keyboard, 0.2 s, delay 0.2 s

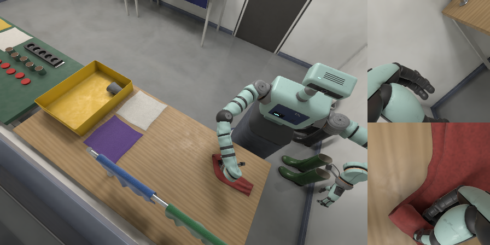R 335 996 361, -8 36 93, 3 93 -36, 7, tips 13 29 105, 18 48 105, 4 49 105. L 784 860 127, -1 100 1, 46 0 89, 40, tips 13 -13 104, 18 -66 105, 3 -66 105. Base. Camera 1832, 8 85 52, 100 -10 0

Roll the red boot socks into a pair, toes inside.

R> f2 s4 k4 x3 index 0 0 1
